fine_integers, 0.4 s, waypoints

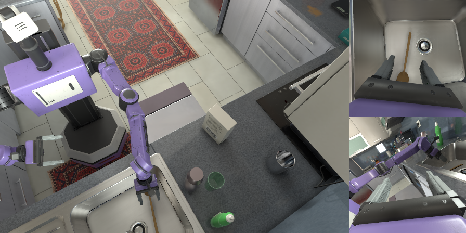R 445 -82 401, 35 93 -7, 89 -36 -27, 94. L 790 158 244, 52 -14 -85, -26 -97 0, 68. Camera 936 146 1318, -38 27 -89, 50 86 5
44509,-8192,40086,-16069,-8108,-12380,9400,79000,15809,24361,29245,-3907,8466,6849

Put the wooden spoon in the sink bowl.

44515,-8208,40085,-16074,-8102,-12385,9400,78364,16717,34082,29203,-3867,8376,9400
